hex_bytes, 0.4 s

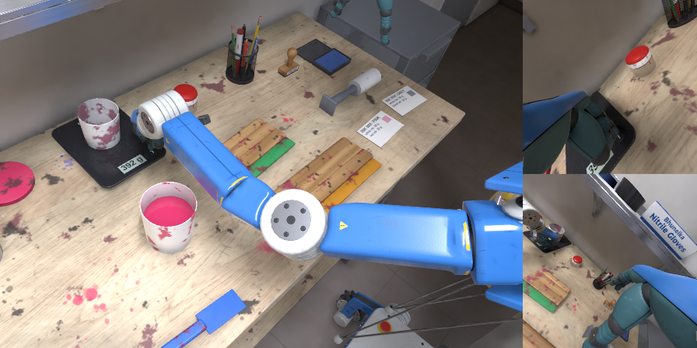R 258 445 777, 0 100 0, -74 0 67, 96, tips 15 -12 123, 21 106 124, 4 106 125. L -148 755 687, -1 100 1, 59 2 -81, 0, tips 21 -44 80, 18 -46 124, 6 -44 75. Camera 786, 11 76 64, 99 -14 0

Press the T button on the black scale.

7FC7FE8008008008000008008008008008008008008008007FC803807800800800FFF80080080080C80D7F5800800800
